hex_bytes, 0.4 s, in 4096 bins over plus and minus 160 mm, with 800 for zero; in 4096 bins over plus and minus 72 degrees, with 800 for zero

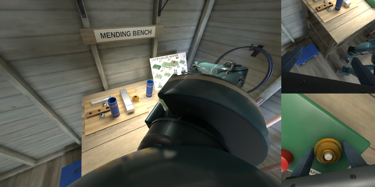R 396 484 600, 0 100 0, 39 0 92, 66. L -425 233 -102, 23 73 65, 93 3 -36, 110. Base. Head -57 41. Camera 578, 0 66 75, 100 0 0

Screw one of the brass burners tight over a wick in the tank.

7FA7FF8057FF7FC7F6934800800800800800800000800800800800800
